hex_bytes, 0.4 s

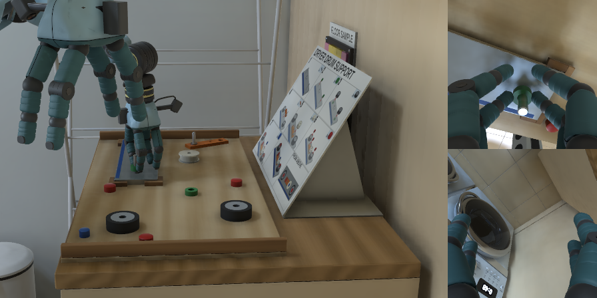R -141 169 662, 0 100 0, 50 0 87, 112, tips 19 -66 131, 19 66 131, -19 66 131, -19 -66 131. L -163 431 1330, 5 100 2, 43 0 -91, 19, tips 19 18 131, 19 -18 131, -19 -18 131, -19 19 131. Base. Camera 473, 0 29 96, 100 -1 0

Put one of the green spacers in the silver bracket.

80080080080080080000080080080080080080080080080080080080080180180C800800800D388008008008008008008008008008007F27FF800800800
